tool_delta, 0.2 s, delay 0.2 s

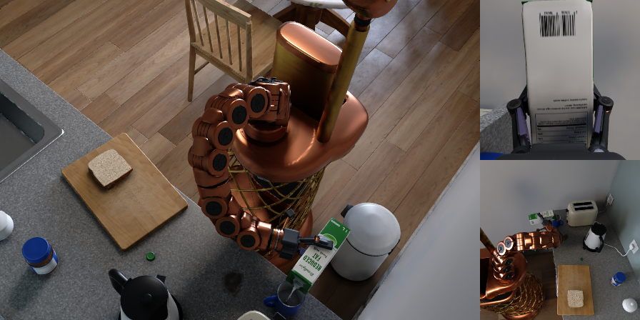R 328 1399 588, 97 5 -22, 7 -99 10, 67. Camera 1524, 5 84 53, 100 -6 0

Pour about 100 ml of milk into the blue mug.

R500501500500500500476
